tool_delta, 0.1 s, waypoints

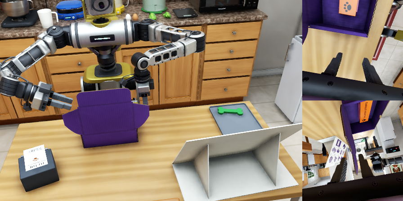R -324 600 846, 87 47 12, -14 0 99, 30. L -42 721 1008, 7 100 0, -7 0 100, 52. Base. Camera 840, -1 57 82, 100 3 0

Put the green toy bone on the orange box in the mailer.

R500500500 L426516505500499504496 B500500500
